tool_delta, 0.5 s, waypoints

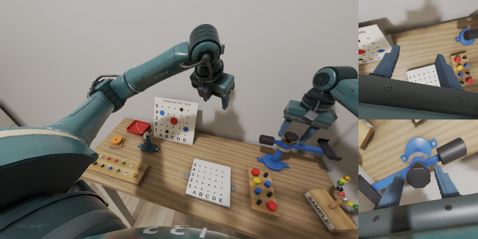R 394 353 344, 0 100 0, -86 0 51, 54. L 120 246 399, 32 87 37, 75 1 -66, 62. Base. Head 33 39. Camera 513, 0 63 78, 100 0 0

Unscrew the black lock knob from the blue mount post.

R500500501500500500477 B500500500 E499500
